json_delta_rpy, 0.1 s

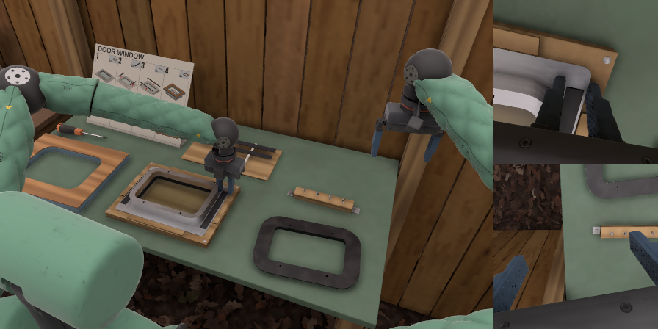R 594 -554 302, 0 0 -100, 0 100 0, 110. L 691 -112 36, 1 0 -100, -23 -97 0, 23. Base. Camera -175 -299 870, 76 11 -64, 14 -99 1

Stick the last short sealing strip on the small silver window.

{"left": {"position": {"x": 0.0, "y": 0.3, "z": 0.2}, "grip": 0.30}}
